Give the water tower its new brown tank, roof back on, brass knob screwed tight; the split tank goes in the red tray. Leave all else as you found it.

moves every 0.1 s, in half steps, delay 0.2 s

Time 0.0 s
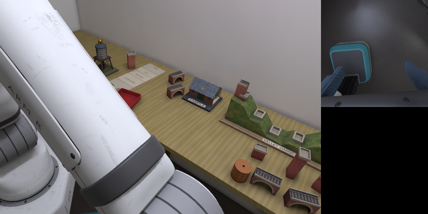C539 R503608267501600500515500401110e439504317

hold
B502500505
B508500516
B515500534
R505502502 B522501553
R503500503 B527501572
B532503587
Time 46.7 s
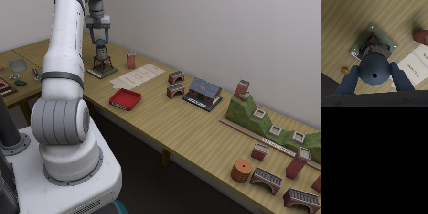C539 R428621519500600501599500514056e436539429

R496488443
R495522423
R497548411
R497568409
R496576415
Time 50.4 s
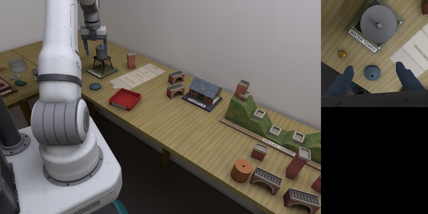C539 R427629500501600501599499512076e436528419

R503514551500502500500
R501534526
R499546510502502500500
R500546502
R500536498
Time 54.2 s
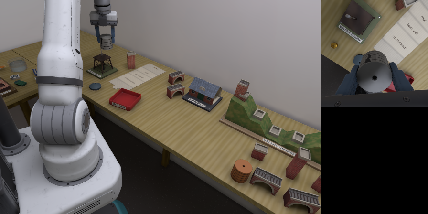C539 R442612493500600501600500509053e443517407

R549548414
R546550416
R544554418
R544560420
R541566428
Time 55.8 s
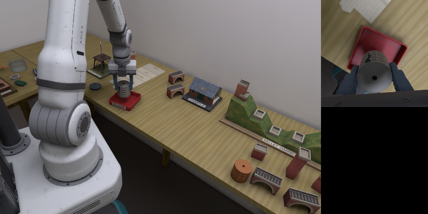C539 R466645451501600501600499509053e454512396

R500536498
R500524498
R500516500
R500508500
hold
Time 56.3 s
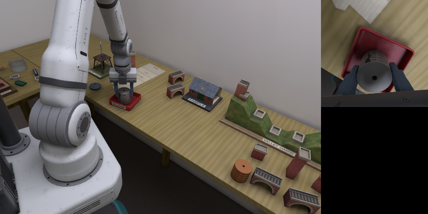C539 R466654451501600501600499509053e455516404

hold
R500502500500500502520
hold
hold
hold
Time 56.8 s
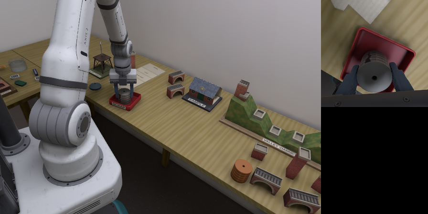C539 R466655452501600501600499509053e456517404

hold
hold
R500486500
R500464500
R504446496500500498503
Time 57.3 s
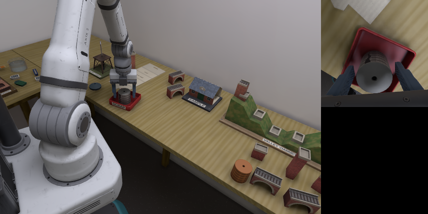C539 R466655452500600500600500509073e456517404

R513442487
R531446471500502500500
R555454451500504502500
R571462437500506500500
R577472431500508500500
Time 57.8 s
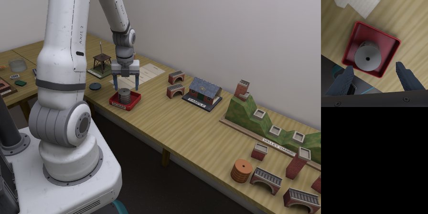C539 R469643449501600501600499509076e455510393

R579478429500508500500
R581484428498508500500
R581486428498508498500
R579488427498508498500
R581490428500506500500
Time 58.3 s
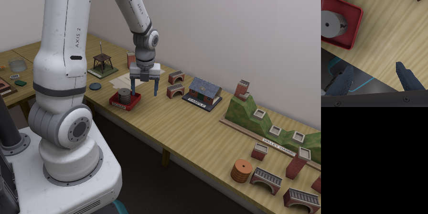C539 R490635431500600501600500502076e460505378

R581492428500506500500
R583494428498508498500
R583496428498508498500
R583496428498508500500
R583498428498508500500
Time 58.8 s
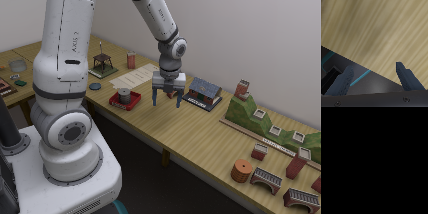C539 R514633409500600501600500494076e466504369

R582500426500508498500
R584502426500506498500
R583504428498506500500
R583506428498508500500
R583508428498508498500
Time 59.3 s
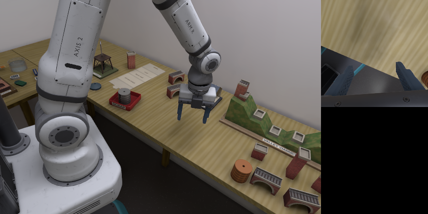C539 R536632390500600501599500488076e475506364

R583508428498508498500
R583512428500508500500
R583516428500506500500
R581522430498506498500
R577530433498508498500
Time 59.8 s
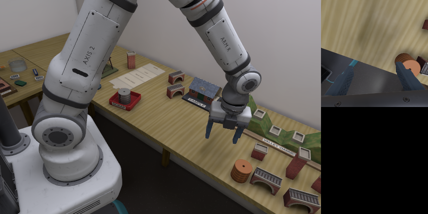C539 R558635370500600501598500481076e490511358

R562536446
R540538464500504500500
R520528482500504500500
hold
hold
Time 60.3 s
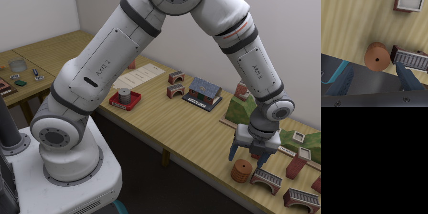C539 R573642357500600501597500476076e505520352

hold
hold
hold
R503516508
R507532513
R505544511
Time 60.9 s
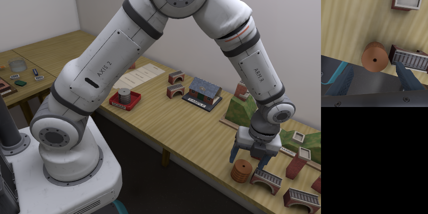C539 R574644356500600501597500475076e506521352

R502546504
R498538500
R498532500
R500532500
R498532500
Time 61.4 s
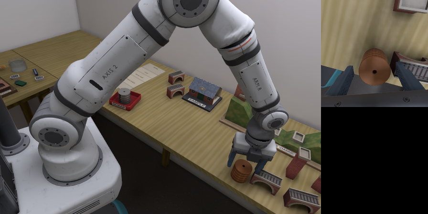C539 R575652358502600500597498475076e511525353

hold
hold
R498532500503500508491
hold
R498530500
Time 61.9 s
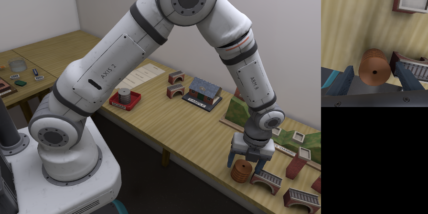C539 R575652358504600499597496475075e510525354

R490530501503500512491
hold
R484530502505500513491
hold
R480530504503500512491
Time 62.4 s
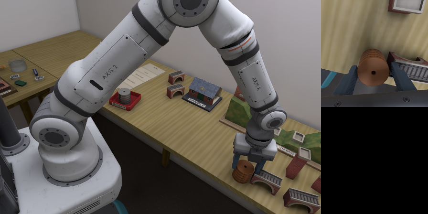C539 R577652357506600499597494475059e511525354

hold
hold
R477520506
R475500508
R466476521
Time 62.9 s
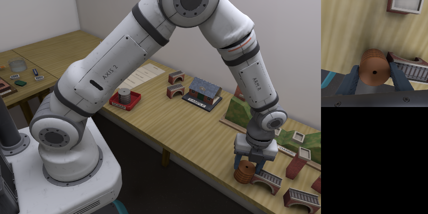C539 R577652357506600499597494475054e511525354

R460450540503498506500
R448438557
R437444566500496500500
R435452572500494500500
R432458576500494500500
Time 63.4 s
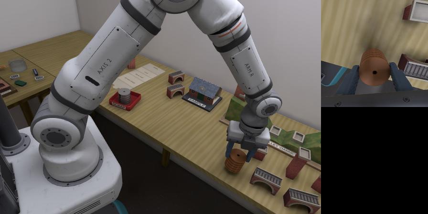C539 R568644365501600500597500476054e503519356

R430462576500496500500
R430466576500496500500
R430468578502494502500
R430470578502494502500
R430470578500496500500
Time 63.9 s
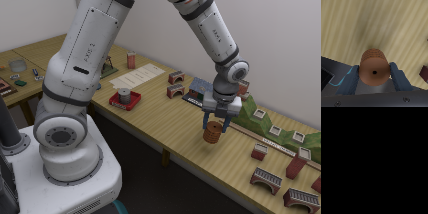C539 R552634383501600500598499480054e486510363

R428472579500496500500
R428474579502494500500
R430474580
R430474580500496502500
R428476579500494502500
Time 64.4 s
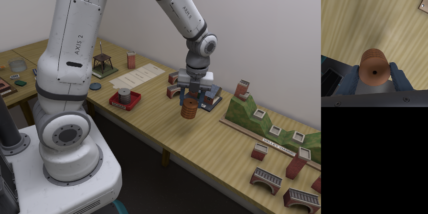C539 R531625406501600500599499485054e472505367

R430478580502494500500
R430476580502496500500
R428478581500496500500
R428480581500494500500
R430480582
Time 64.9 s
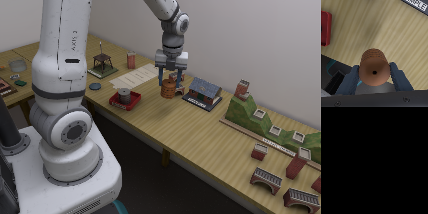C539 R511619427501600500599499489054e462504371

R430480582502496502500
R430482584502494502500
R428482583500494500500
R428482581500496500500
R428482581502496500500
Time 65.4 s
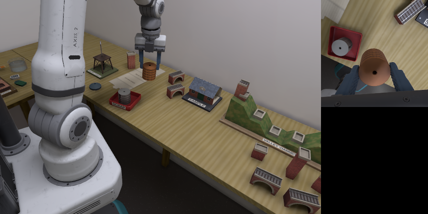C539 R494614446501600500600499493054e457505378

R430484582502494500500
R428486581500494500500
R428486581500496502500
R428486581502496502500
R428488581502494500500
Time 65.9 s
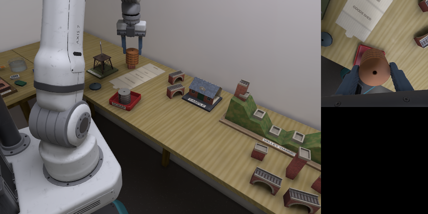C539 R474610468501600500600499498054e453508389

R428490581500494500500
R428492581500496500500
R428492581502496500500
R426494581502494500500
R426498581
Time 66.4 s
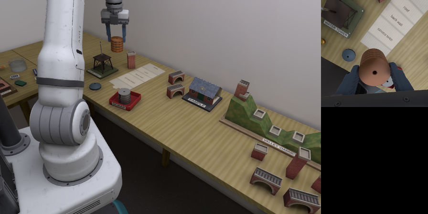C539 R453606492501600500600499503054e447516405

R430504580500496502500
R432510576500494502500
R444516561
R464522539502496500500
R484518519
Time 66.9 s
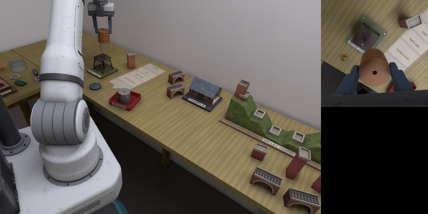C539 R433606513500600500600500508054e439531422

R495508506
hold
hold
hold
R500498500
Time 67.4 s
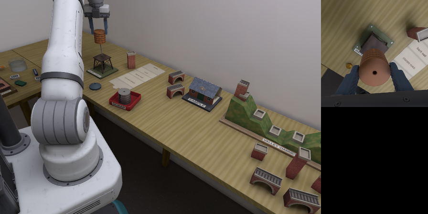C539 R428610519500600501600500510054e436537427

R500496500
R500486500
R500474500
R500478500
hold
hold
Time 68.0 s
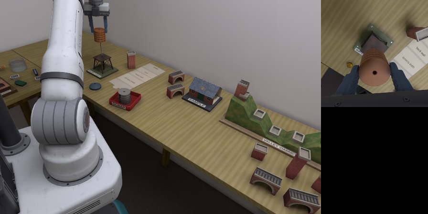C539 R428608519500600501600500510054e437536427

R498510500
R498518500
R498520500
R500514500
R498508500
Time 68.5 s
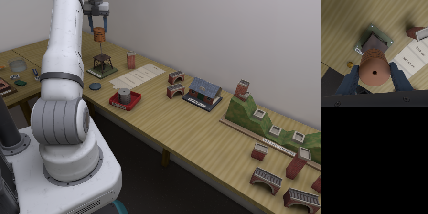C539 R428609519500600501600500510054e436537427

hold
hold
hold
R498516500
R498538500
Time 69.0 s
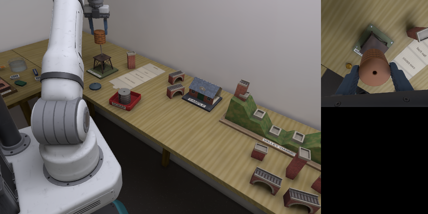C539 R428611519501600500600499510054e436537427

R498554500
R498558500
R498554500
R498548500
R498538500
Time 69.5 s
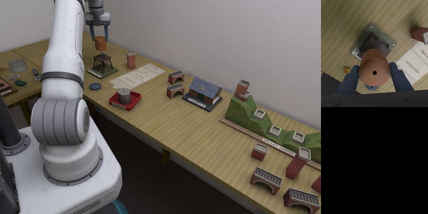C539 R428621519501600501600499510053e436539429

R498528500
R498518500
R498512500
R498506500
hold
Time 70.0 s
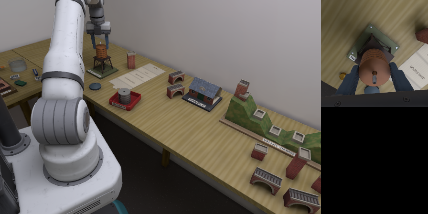C539 R428630519501600501600499510053e436542431

hold
R498502500500500502520
hold
hold
hold
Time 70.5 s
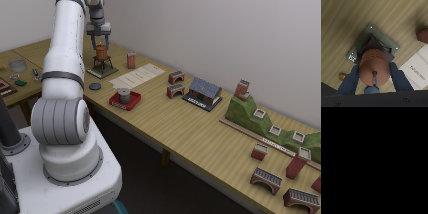C539 R428631519501600501600499510058e436542431

R502498500500500500500
hold
R500488500
R500468498
R499458488500498500503
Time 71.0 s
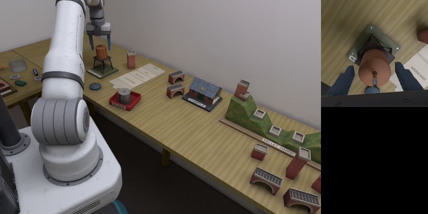C539 R428631519500600501600500510073e436542431

R499464470
R497484445
R496508421500498500500
R495530407
R495546405500498500500
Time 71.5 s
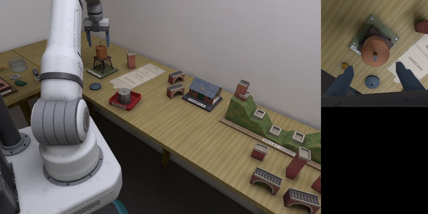C539 R427624511500600501599500511076e436534425

R497556411
R496564415498498500500
R495572423498498500500
R496578435500498500500
R499574454500498500500
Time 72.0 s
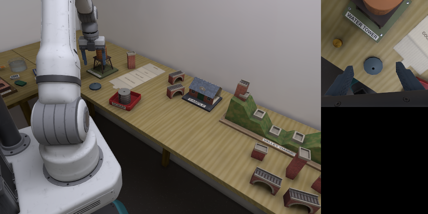C539 R426639487500600501599500513076e436523414

R501558474
R499536490
R500516496
hold
hold
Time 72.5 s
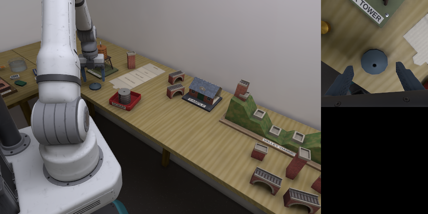C539 R426653478500600501599499513076e434525416

hold
R498518502
R498538500
R500542500
R500532500
R500516500
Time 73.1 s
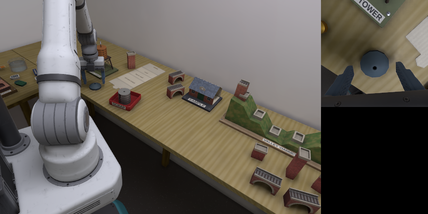C539 R426658478500600501599499513076e434528419

hold
R500500500
hold
R500500500500502500491
hold
R500498500500500500500
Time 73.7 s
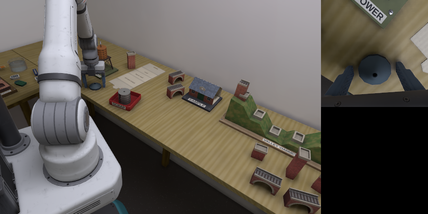C539 R426662478500600501599499513076e434530421

hold
R500500500500500500491
hold
R500500500500500500491
hold
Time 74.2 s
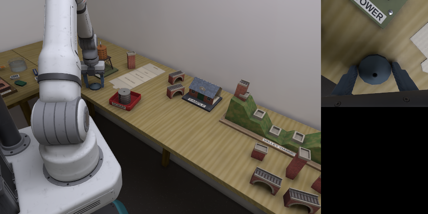C539 R426662478500600501599499513059e434530421

R500496500
R500476500
R500452502500500500491
R501426514
R501410526
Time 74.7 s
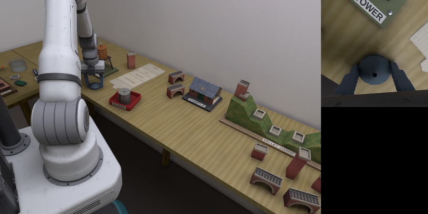C539 R426662478500600501599499513056e434529420

R502404538
R503406549500502500500
R502412559
R504416565500502500500
R503422571
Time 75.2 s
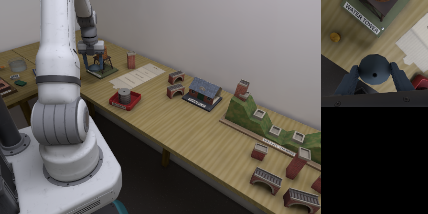C539 R426638486500600501599500512056e436522413

R503426575500502500500
R504436581
R504444583500502500500
R503468575
R502494562
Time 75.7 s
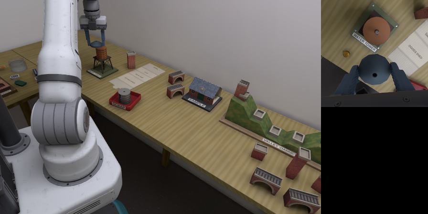C539 R427618503500600500599500511056e436527418

R502516540502502500500
R502526518
R502518504
hold
hold
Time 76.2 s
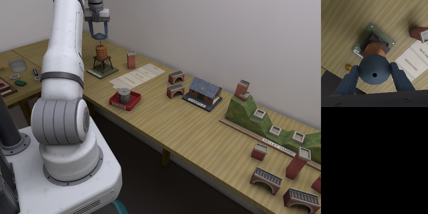C539 R428616519500600500600500509056e436538428

hold
R498510500
R498520500
R500522500
R500516500
hold
